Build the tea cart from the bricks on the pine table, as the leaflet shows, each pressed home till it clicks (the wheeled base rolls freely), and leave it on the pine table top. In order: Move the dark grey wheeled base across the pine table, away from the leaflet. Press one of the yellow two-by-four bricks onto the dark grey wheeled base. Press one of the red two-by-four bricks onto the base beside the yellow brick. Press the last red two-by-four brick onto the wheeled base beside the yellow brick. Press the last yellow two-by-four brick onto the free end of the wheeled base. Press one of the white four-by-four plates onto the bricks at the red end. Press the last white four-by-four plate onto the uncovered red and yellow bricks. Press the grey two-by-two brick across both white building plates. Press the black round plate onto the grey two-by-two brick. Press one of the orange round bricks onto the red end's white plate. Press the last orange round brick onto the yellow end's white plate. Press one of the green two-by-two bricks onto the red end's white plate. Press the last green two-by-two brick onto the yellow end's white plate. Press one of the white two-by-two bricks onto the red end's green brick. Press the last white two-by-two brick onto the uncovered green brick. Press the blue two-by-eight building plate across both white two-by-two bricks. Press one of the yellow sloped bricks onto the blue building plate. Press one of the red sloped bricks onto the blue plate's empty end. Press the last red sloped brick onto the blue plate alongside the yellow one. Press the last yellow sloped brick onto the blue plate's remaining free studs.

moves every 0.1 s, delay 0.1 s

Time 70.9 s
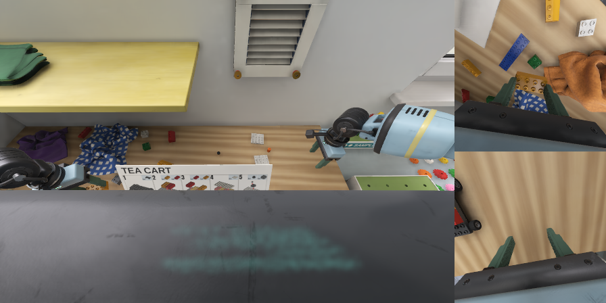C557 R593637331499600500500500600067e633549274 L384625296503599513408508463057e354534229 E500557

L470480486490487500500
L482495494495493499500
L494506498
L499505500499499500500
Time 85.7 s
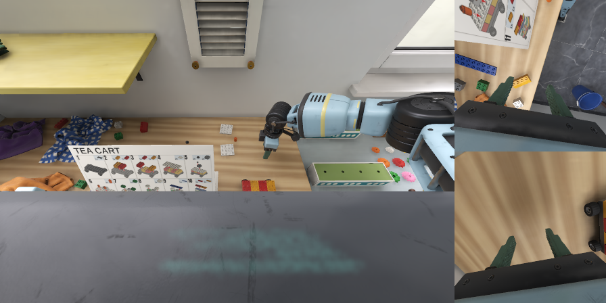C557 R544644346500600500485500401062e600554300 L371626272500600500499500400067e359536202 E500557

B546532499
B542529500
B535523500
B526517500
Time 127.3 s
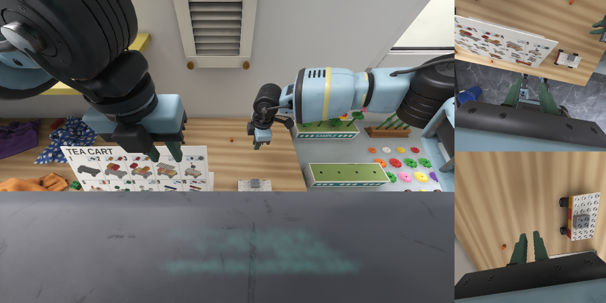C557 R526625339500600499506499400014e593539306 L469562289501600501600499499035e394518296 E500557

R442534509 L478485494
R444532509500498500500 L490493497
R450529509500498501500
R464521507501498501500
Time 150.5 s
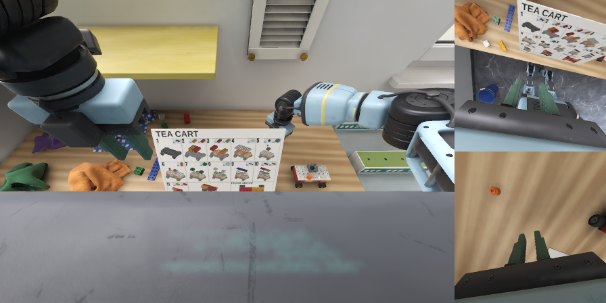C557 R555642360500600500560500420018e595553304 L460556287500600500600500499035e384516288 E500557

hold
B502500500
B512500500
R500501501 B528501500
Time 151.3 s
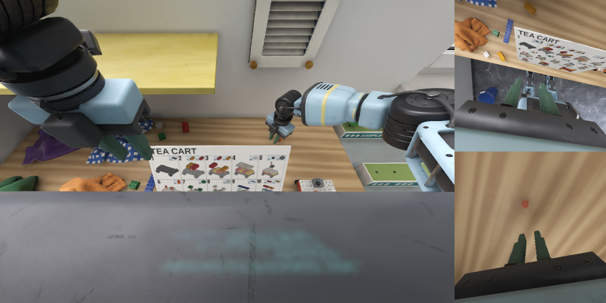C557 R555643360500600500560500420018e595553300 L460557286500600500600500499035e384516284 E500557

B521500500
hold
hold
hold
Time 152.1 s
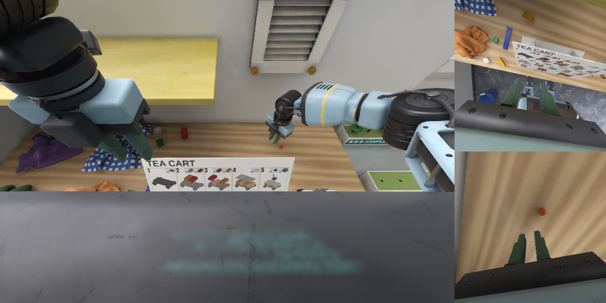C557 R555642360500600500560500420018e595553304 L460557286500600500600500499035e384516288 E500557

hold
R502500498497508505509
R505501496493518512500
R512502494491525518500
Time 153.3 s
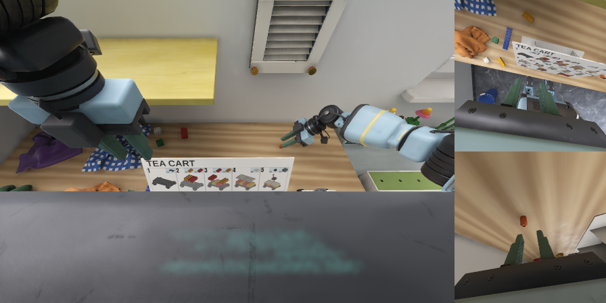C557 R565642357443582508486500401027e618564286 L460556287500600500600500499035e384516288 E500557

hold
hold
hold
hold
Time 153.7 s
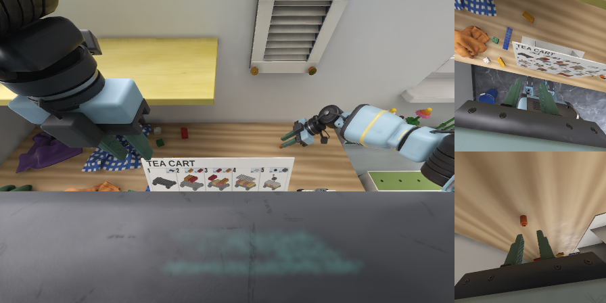C557 R565642357443582508486500401027e618564286 L460556287500600500600500499035e384516288 E500557

hold
R500500499
hold
R500501499
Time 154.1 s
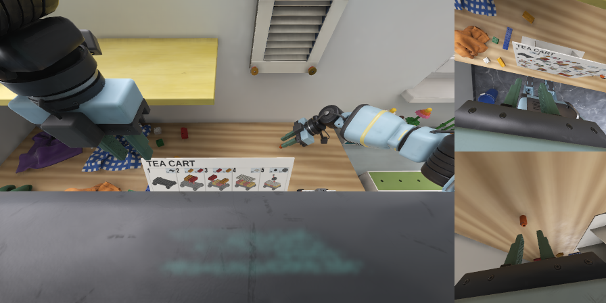C557 R565642356443582508486500401027e619564286 L460556287500600500600500499035e384516288 E500557

hold
hold
hold
R501503504
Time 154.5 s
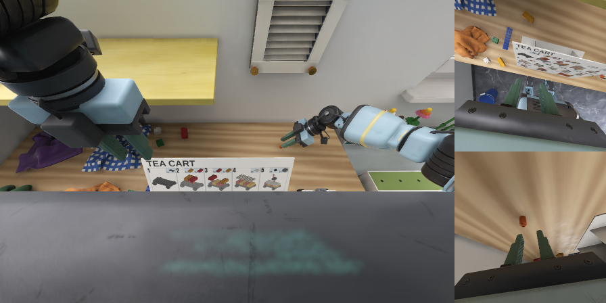C557 R565642356443582508486500401027e619564286 L460556287500600500600500499035e384516288 E500557

R502506507
R501510506
R500513503
R500514500
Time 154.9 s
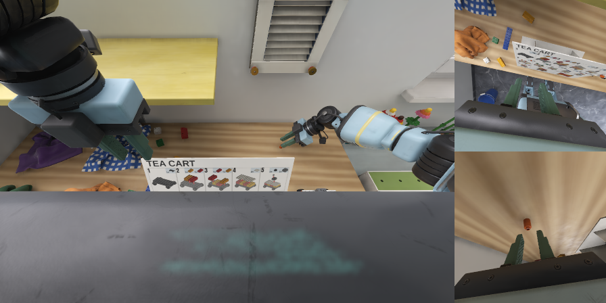C557 R565645358443582508486500401027e616566287 L460556287500600500600500499035e384516288 E500557

R501513499
R500510500
R500507500
R500503500
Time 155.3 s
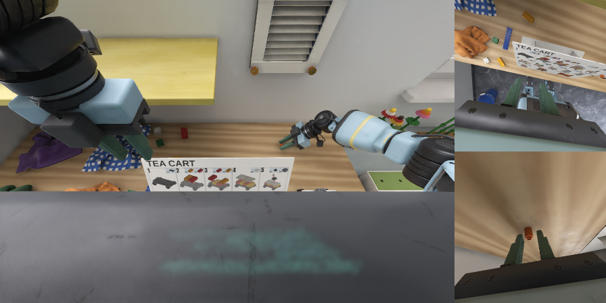C557 R565650358443582508486500401027e614569288 L460556287500600500600500499035e384516288 E500557

hold
hold
hold
hold
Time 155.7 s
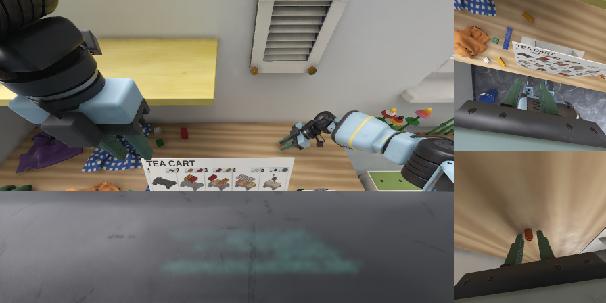C557 R566651358443582508486500401027e614570288 L460556287500600500600500499035e384516288 E500557

R501500501
hold
R500500500
hold
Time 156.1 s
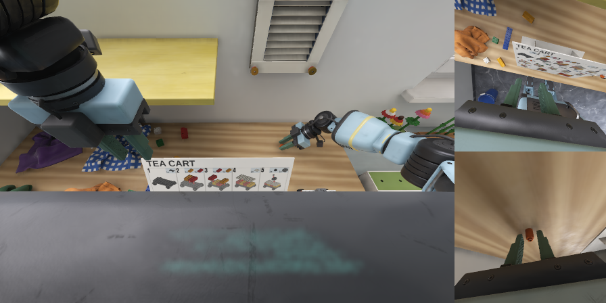C557 R566651359443582508486500401027e613570288 L460556287500600500600500499035e384516288 E500557

hold
R500500500500500500473
hold
hold
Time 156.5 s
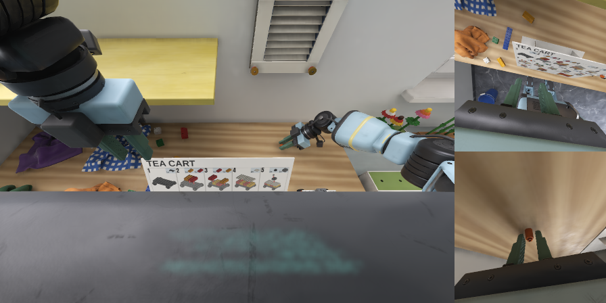C557 R566651358443582508486500401022e614570288 L460556287500600500600500499035e384516288 E500557

hold
hold
R500499500
R500497500
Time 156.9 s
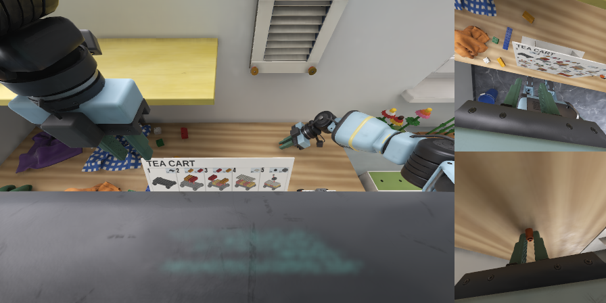C557 R566651358443582508486500401014e614570288 L460556287500600500600500499035e384516288 E500557

R501494499
R503493497
R504494494500500498500
R506497492500500495500
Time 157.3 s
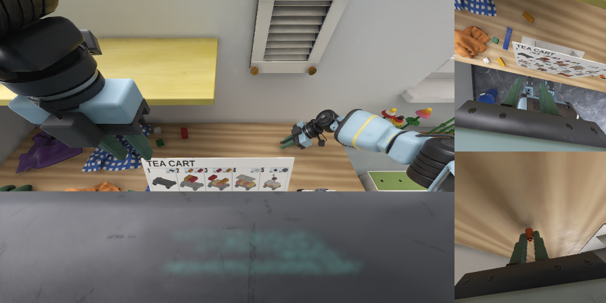C557 R567648358444582508486500401014e615568287 L460556287500600500600500499035e384516288 E500557

R508500492498500486500e504480505
R510503491496500476500
R512503491496500471500
R513503490496500469500
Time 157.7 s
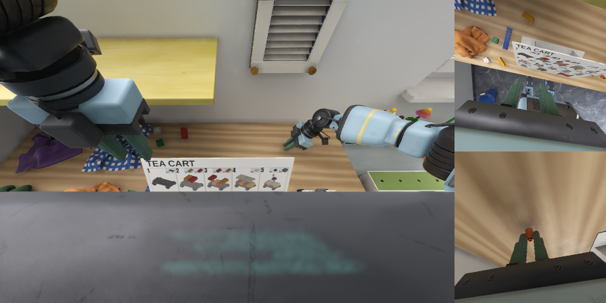C557 R570649354466594505486500401014e617561289 L460556286500600500600500499035e384516288 E500557

R514502490495500468500
R514502491495500468500
R515501491495500468500
R514500491496500469500
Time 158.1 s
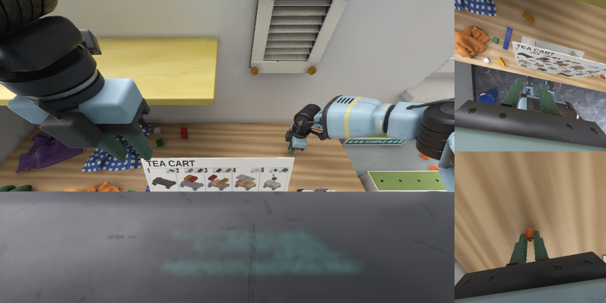C557 R576650350512599498486500401014e608552297 L460556286500600500600500499035e384516288 E500557

R513499491496500469500e465508516
R513499491495500468500e466519512
R512499491495500468500e464524510
R510499491496500469500e464527506
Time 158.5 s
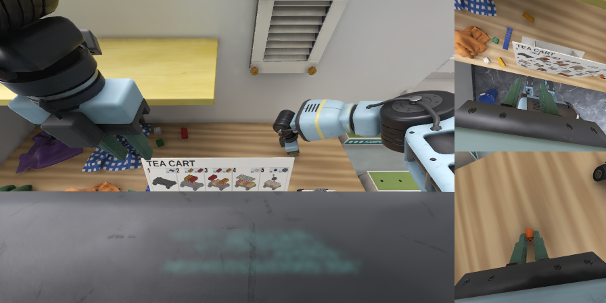C557 R582649346555583492486500401014e594555304 L460556286500600500600500499035e384516288 E500557

R508496494497500473500e467524503
R505498495497500479500
R503503497498500488500
R501507499
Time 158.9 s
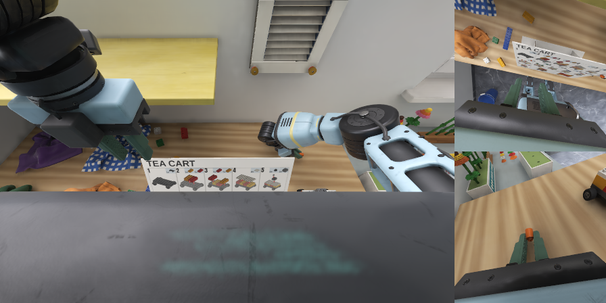C557 R585648343579560489486500401014e580565306 L460556286500600500600500499035e384516288 E500557

R500509500
R500508500
R500505499
hold
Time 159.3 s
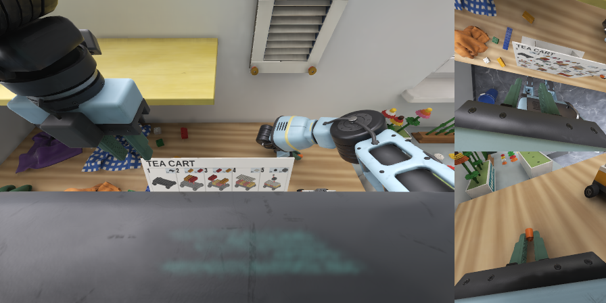C557 R585652343581557488486500401014e577568306 L460556286500600500600500499035e384516288 E500557

hold
R500500500500500500513
hold
hold
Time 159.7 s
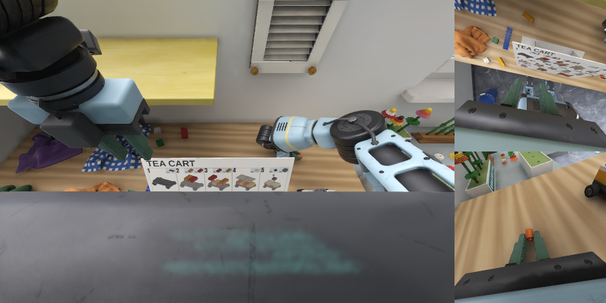C557 R585652343581557489486500401024e577568306 L460556286500600500600500499035e384516288 E500557

hold
hold
R500499500
R501497500
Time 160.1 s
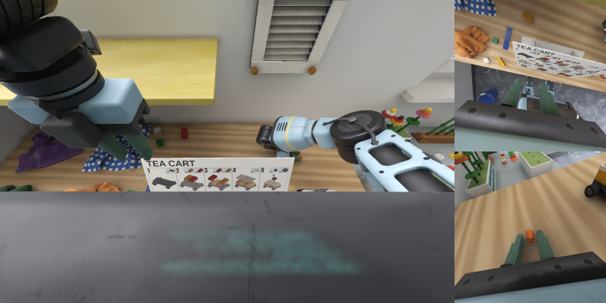C557 R585652343581557489486500401027e577568306 L460556286500600500600500499035e384516288 E500557

R502494500500500501500
R503493500500500503500
R503495499501500511500
R502496499503500521500
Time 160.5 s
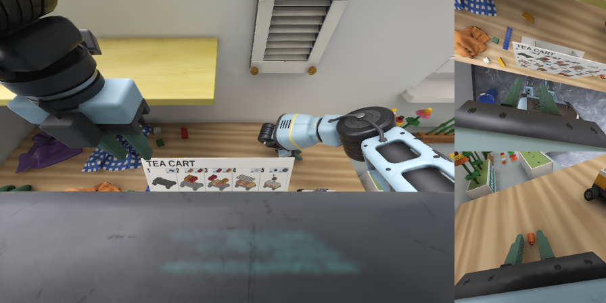C557 R586649343579560489486500401027e579566306 L460556286500600500600500499035e384516288 E500557

R502497500504500528500
R501497500504499531500
R500497500504499533500
R499496500504500533500
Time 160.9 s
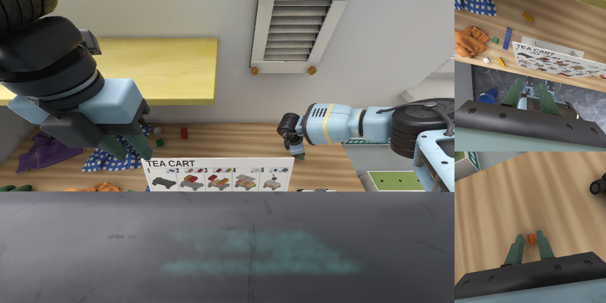C557 R587648343549587494487500401027e600556301 L460556286500600500600500499035e384516288 E500557

R499496500504500533500
R499495499503499533500
R499494499503499533500
R499493500504500533500
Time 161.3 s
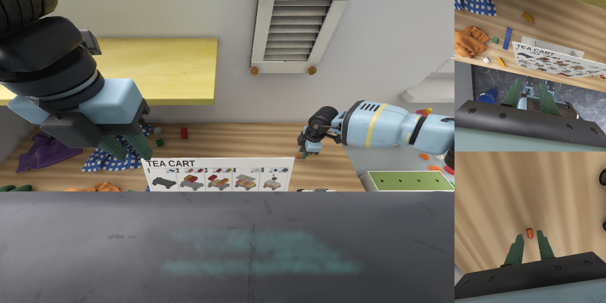C557 R586646343502600499488499401027e620554288 L460556286500600500600500499035e384516288 E500557

R499493500504500533500
R500492500504499532500
R500492501503499527500
R499494501502500522500
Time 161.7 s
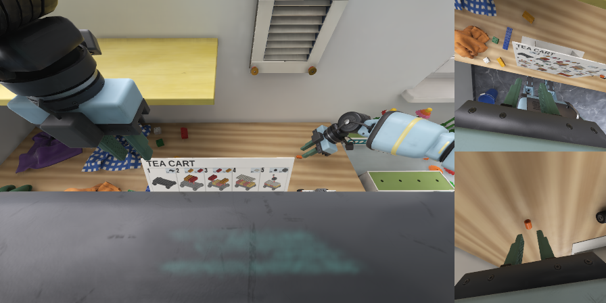C557 R586642343456590505489500401027e630558275 L460556286500600500600500499035e384516288 E500557

R498497500502500513500
hold
hold
hold
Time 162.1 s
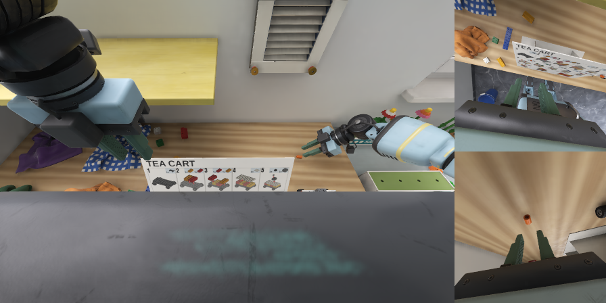C557 R586641343443582507489501401027e631561272 L460556286500600500600500499035e384516288 E500557

hold
hold
hold
hold
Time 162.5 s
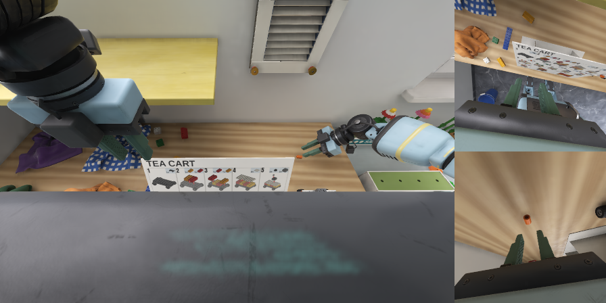C557 R586641343443582507489501401027e631562272 L460556286500600500600500499035e384516288 E500557

R498507500499502500500
R497514501499503500500
R497517500500502500500
R499515500
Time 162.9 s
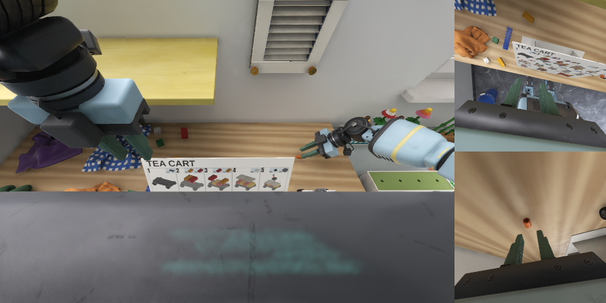C557 R585645343443582508486500401027e630563272 L460556286500600500600500499035e384516288 E500557

R500514500
R500513500
R501510500
R501507500
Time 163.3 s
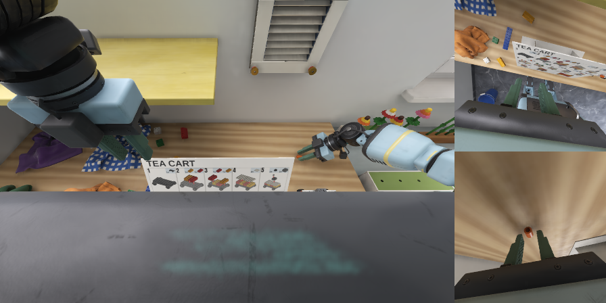C557 R585651343443582508486500401027e629566273 L460556286500600500600500499035e384516288 E500557

hold
hold
hold
R500500500500500500472
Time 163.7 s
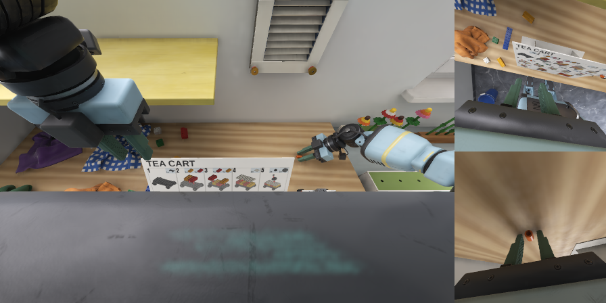C557 R585652343443582508486500401027e628567274 L460556286500600500600500499035e384516288 E500557

hold
hold
hold
hold
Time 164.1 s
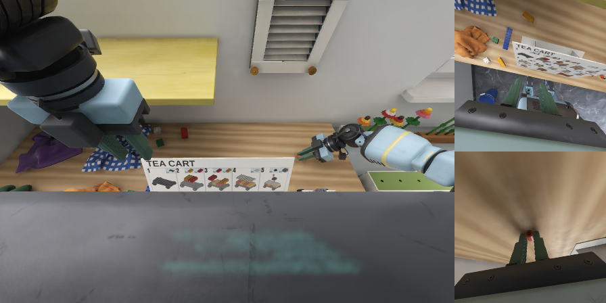C557 R585652343443582508486500401015e628567274 L460556286500600500600500499035e384516288 E500557

R499499500
R499497500e501495502
R500495500
R500494500
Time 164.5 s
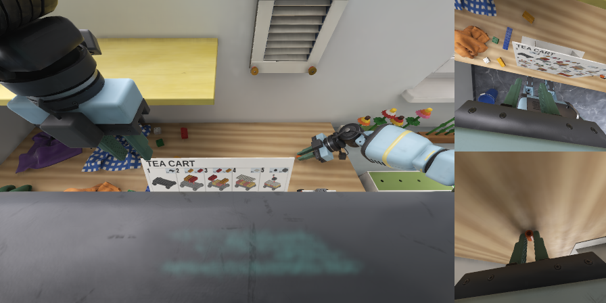C557 R584651343443582508486500401015e628566274 L460556286500600500600500499035e384516288 E500557

R498495500
R496495501
R496496501500500498500
R496499500498500491500
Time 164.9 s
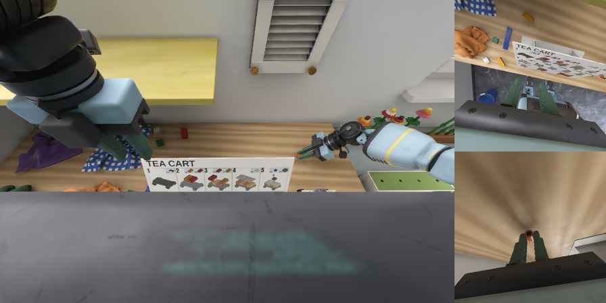C557 R583649343443582508486500401015e629565274 L460556286500600500600500499035e384516288 E500557

R498502500497500481500
R499503501496500474500
R500502500496500470500
R502502500496500468500
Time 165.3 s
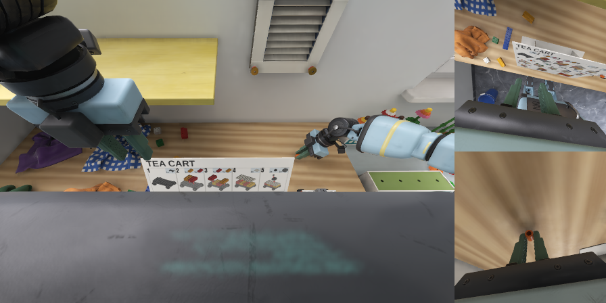C557 R583650343470595504486500401015e627559279 L460556286500600500600500499035e384516288 E500557

R503502500496500468500
R503501500495500468500
R503500501495500468500e459494533
R502499501496500468500
